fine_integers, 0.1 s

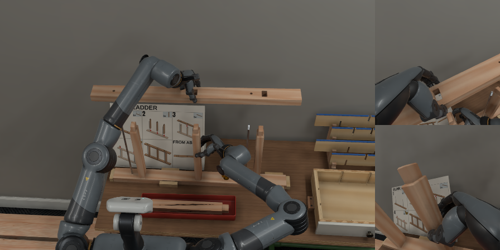R 641 -139 214, 3 81 -59, 100 -3 1, 38, tips 17 19 124, 26 73 125, 6 73 125, -14 43 56. L 639 -133 531, 0 -31 -95, -100 0 0, 51, tips 17 -18 124, 27 -85 124, 6 -85 124, -14 -43 56. Base. Camera -587 -267 1692, 68 9 -73, 8 -100 -5
64131,-13869,21364,-16855,-16401,-8677,3808,1699,1865,12352,2592,7329,12482,560,7318,12484,-1355,4272,5638,63852,-13308,53136,20502,-20500,3224,5095,1730,-1792,12372,2709,-8544,12444,560,-8529,12427,-1357,-4283,5602,0,0,0

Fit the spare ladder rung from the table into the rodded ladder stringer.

64052,-13859,21430,-16871,-16382,-8661,2534,1699,1765,12352,2593,7429,12482,560,7418,12484,-1344,4276,5630,63737,-13242,53351,20506,-20509,3247,3634,2110,-4931,11550,2811,-6972,12319,360,-6860,12048,-1341,-4240,5639,17,0,3
